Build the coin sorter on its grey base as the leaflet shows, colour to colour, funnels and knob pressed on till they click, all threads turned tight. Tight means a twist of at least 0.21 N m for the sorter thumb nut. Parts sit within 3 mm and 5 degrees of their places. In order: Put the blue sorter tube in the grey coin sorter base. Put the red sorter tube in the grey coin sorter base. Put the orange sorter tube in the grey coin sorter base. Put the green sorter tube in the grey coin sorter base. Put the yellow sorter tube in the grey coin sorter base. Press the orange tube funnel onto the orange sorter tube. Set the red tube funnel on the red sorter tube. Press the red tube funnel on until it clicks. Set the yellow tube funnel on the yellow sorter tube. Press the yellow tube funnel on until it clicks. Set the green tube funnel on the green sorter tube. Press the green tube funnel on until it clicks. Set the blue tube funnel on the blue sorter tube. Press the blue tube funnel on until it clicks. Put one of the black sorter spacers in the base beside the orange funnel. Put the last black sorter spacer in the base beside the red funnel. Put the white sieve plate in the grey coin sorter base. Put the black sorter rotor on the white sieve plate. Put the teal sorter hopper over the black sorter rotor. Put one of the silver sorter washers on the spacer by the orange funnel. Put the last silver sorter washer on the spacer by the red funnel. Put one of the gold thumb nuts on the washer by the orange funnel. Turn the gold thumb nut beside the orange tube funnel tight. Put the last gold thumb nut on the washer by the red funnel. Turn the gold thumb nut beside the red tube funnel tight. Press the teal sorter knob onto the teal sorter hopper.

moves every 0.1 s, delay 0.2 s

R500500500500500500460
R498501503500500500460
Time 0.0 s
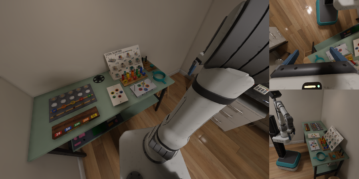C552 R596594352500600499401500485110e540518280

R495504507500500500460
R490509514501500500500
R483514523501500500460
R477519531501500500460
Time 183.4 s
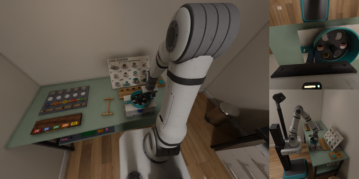C552 R524655349500600500402500479003e527520295

hold
hold
hold
R500501499
R500503499499500500500
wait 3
R501502500
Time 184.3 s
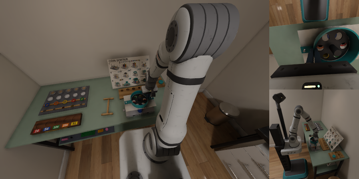C552 R524655349500600499402500479003e527520295

R501501501
R500501500
hold
R499501499
hold
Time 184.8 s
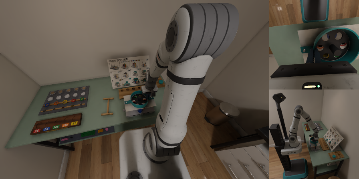C552 R524655349500600499402500479003e527520295

R500501499
R501500499
R502500499
hold
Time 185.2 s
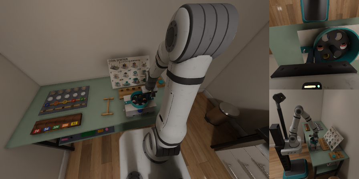C552 R524655349500600499402500479003e527520295

R502500500
R502500501
R501500501
R501500502
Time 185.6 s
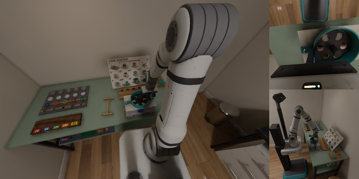C552 R524655349500600499402500479003e527520296

R501501501
R501501500
hold
hold
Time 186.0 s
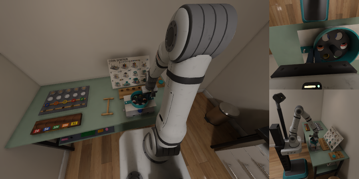C552 R524655349500600499402500479003e527521296

R500500500
hold
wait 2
R500500500500500500523
hold
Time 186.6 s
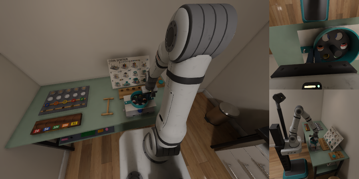C552 R524655349500600499402500479003e527521296

hold
hold
hold
hold
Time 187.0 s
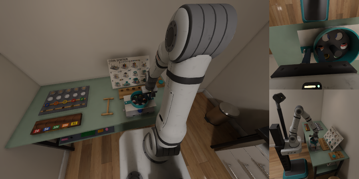C552 R524655349500600499402500479026e527521296

R500499500
R501495500
R501490500
R500483500500499500500
R501478502
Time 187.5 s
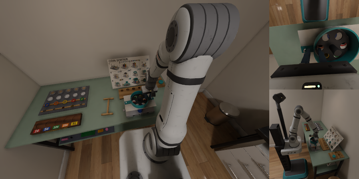C552 R524654349500600499402500479026e527520295

R505481512500498500500
R511490525500496500500
R516503538499495500500
R519513546500494500500
